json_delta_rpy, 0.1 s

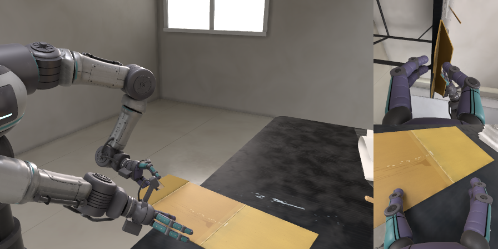R 403 159 24, 66 56 -50, 74 -61 28, 83, tips 0 -50 96, 8 49 97, -8 49 97. L 246 302 4, 99 -7 -12, 12 -2 99, 18, tips 0 14 96, 8 -15 97, -8 -14 97. Camera 694 -286 428, -49 80 -34, 85 52 0

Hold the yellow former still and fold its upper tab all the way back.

{"left": {"position": {"x": -0.1, "y": 0.4, "z": 4.5}, "rotation": {"roll": 0.6, "pitch": 3.2, "yaw": -2.1}, "grip": 0.47, "thumb": {"thumb_x": 0.0, "thumb_y": 3.8, "thumb_z": 0.0}, "index": {"index_x": 0.0, "index_y": -3.9, "index_z": 0.1}, "middle": {"middle_x": 0.0, "middle_y": -3.0, "middle_z": 0.1}}}
